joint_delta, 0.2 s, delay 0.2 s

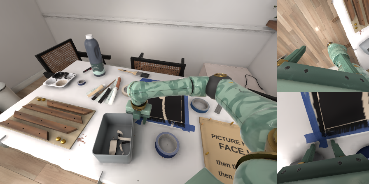R joints 75 45 -82 110 101 -104 140, 462 -192 763, 0 0 -100, -68 -73 0, 52. L joints 20 136 -6 110 163 -95 38, 385 433 1091, 0 0 -100, 0 -100 0, 110. Torso joints 232. Base. Head -29 44. Camera 184 -39 1270, 63 -35 -69, -48 -88 0

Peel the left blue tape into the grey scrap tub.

R493503502501490510493487 L498501501498501500500500 B500500500
